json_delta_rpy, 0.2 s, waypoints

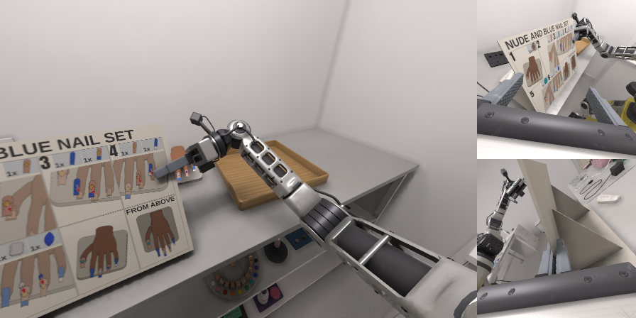R 447 90 189, -35 91 -22, 85 21 -48, 3. L 231 467 283, 60 -71 -38, -77 -64 0, 110. Base. Head -12 30. Camera 129 -19 391, 85 -18 -50, -21 -98 0

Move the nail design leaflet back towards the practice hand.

{"right": {"position": {"x": -0.5, "y": 0.1, "z": -7.5}, "rotation": {"roll": 1.0, "pitch": 0.3, "yaw": 0.0}, "grip": 0.00}, "left": {"position": {"x": -0.1, "y": -0.1, "z": 0.1}}}
